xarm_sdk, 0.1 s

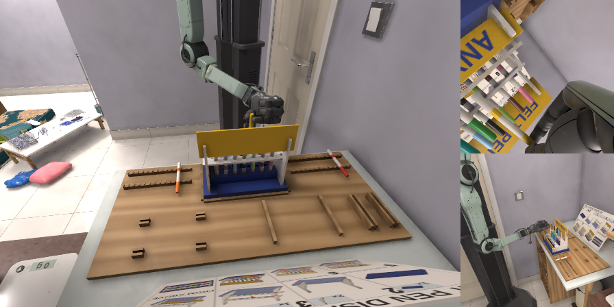R 140 496 203, 88 40 27, -44 90 9, 0, tips 19 44 149, 22 68 151, 8 54 78, -14 51 69. Base. Camera 453 913 489, -39 -68 -62, -86 51 -1
arm.set_servo_cartesian([139.5, 496.2, 202.8, 18.2, 73.2, 43.4])
arm.set_gripper_position(0)
arm.move_thumb(19.0, 43.9, 149.3)
arm.move_index(21.5, 67.9, 150.9)
arm.move_middle(8.4, 53.7, 77.6)
arm.move_ring(-14.2, 50.5, 68.9)
base.move(0.0, 0.0, 0.0)

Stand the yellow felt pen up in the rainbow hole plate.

arm.set_servo_cartesian([138.9, 497.1, 197.7, 18.1, 73.2, 43.3])
arm.move_thumb(20.6, 53.1, 146.9)
arm.move_index(23.0, 59.0, 148.0)
arm.move_middle(8.3, 53.5, 77.9)
arm.move_ring(-13.7, 50.1, 69.1)
base.move(0.0, -0.1, 0.0)
